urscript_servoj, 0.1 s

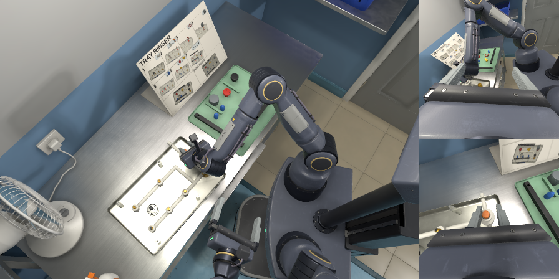R joints -2 45 26 108 -99 71 -54, 545 -162 106, 56 -46 -69, -64 -77 0, 31. L joints -16 -4 -18 111 48 85 52, 321 99 376, -9 -94 -33, -92 21 -34, 110. Torso joints 580. Camera 390 261 1217, 6 -39 -92, -98 -20 2
servoj([-0.0337, 0.7820, 0.4458, 1.8903, -1.7232, 1.2330, -0.9340]) # right
rq_move(182) # right
servoj([-0.2791, -0.0751, -0.3213, 1.9442, 0.8415, 1.4896, 0.9119]) # left
rq_move(0) # left
set_torso([0.580])

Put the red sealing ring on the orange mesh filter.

servoj([-0.0091, 0.6944, 0.4403, 1.9479, -1.6437, 1.2705, -0.8955]) # right
rq_move(113) # right
